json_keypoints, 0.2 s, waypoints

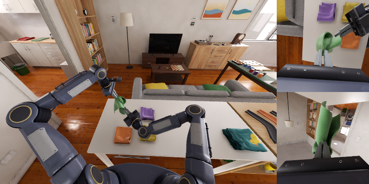R 483 129 1039, 75 66 0, -64 73 -24, 3. L 526 196 1136, 20 -21 -96, -98 -3 -20, 6. Base. Camera 58 6 1595, 75 4 -66, 5 -100 0
{"right": {"points": [392.5, 50.2, 1039.3, 490.1, 120.9, 1042.2, 475.6, 137.4, 1036.8]}, "left": {"points": [501.9, 221.0, 1250.8, 513.4, 195.8, 1133.3, 539.2, 196.5, 1138.6]}, "base": [0.0, 0.0, 0.000]}

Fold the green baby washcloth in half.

{"right": {"points": [394.7, 43.5, 1038.2, 490.6, 116.4, 1040.6, 476.0, 132.4, 1034.9]}, "left": {"points": [501.3, 220.4, 1252.2, 512.9, 195.0, 1134.6, 540.1, 195.8, 1140.4]}}
